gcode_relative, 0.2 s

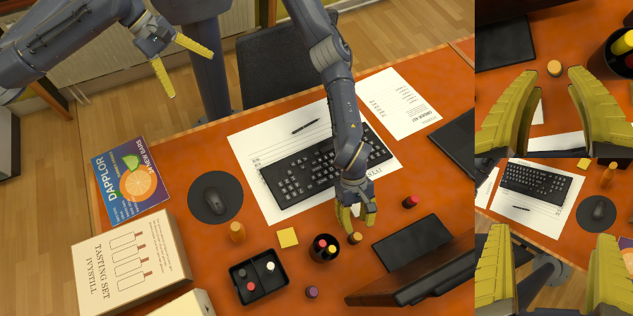R 449 -102 1179, 41 44 -80, 38 -88 -28, 110. L 893 225 868, 59 -1 -80, -2 -100 0, 42. Camera 1003 -117 1754, -45 8 -89, 31 95 -7

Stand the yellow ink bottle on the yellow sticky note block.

T1 G91 G1 X-0.1 Y0.0 Z0.0
T2 G91 G1 X1.4 Y-0.2 Z0.1 A0.0 B0.0 C0.0 S41.0
